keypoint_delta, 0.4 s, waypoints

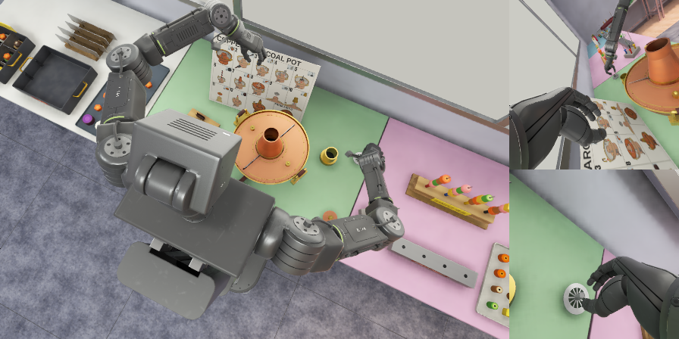R 441 1169 376, -1 100 0, 59 0 81, 21, tips 12 22 104, 20 56 105, 5 56 105, -9 34 55, -18 33 50. L -4 894 628, 9 100 -2, -97 9 24, 21, tips 13 -23 105, 20 -56 106, 5 -56 105, -9 -34 55, -18 -33 50. Base. Camera 1228, 0 96 26, 100 0 0

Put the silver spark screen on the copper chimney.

R498532503506500502500500496t500499500m500501500r500500500l500500500 L500500500496500501505499499t500501500i500500500m500500500r500500499l500500500 B500500500
